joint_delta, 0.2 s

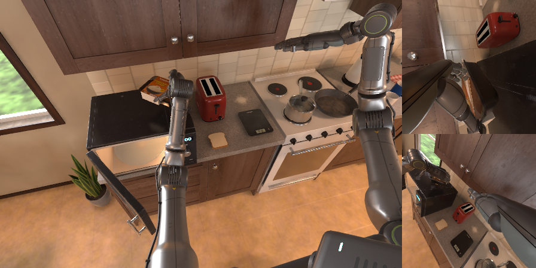R joints 73 48 86 71 -110 9, 701 -328 1498, 4 17 -98, 87 48 12, 35, tips 66 124 88, 32 171 116, 5 182 121, -21 173 116, -47 145 104. L joints 67 5 71 -8 -77 -47, 927 164 1318, 54 60 -59, -73 69 3, 114, tips 18 24 141, 26 -131 143, 6 -125 149, -15 -123 145, -34 -122 123. Torso joints 888. Camera 118 207 1952, 62 -16 -77, -25 -97 0

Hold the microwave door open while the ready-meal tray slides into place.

R542447486552504482501t500500500i501502497m500500500r500499500l499503496 L495481573420404531500t497489503i499514504m499511501r500500500l500500500
